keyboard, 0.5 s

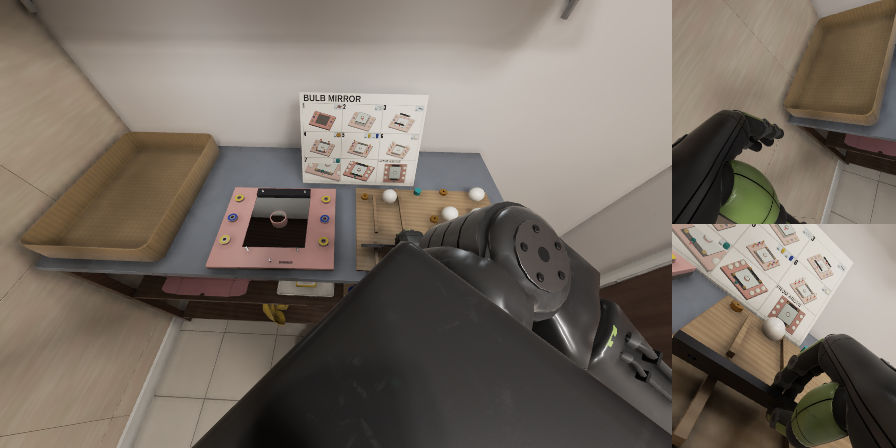R 191 579 325, 4 89 45, 6 -45 89, 6, tips 16 36 123, 23 56 125, 6 57 124, -10 43 56, -22 41 51. L -488 168 41, 0 100 0, 70 0 -72, 96, tips 15 12 123, 21 -106 124, 4 -106 125, -13 -107 122, -28 -104 102. Base. Head -44 55. Camera 619, 0 82 57, 100 0 0

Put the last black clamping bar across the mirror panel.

R> z41 thumb -1 -20 1 index 0 21 0 middle 0 19 1 ring 1 -3 5 little 0 -2 5
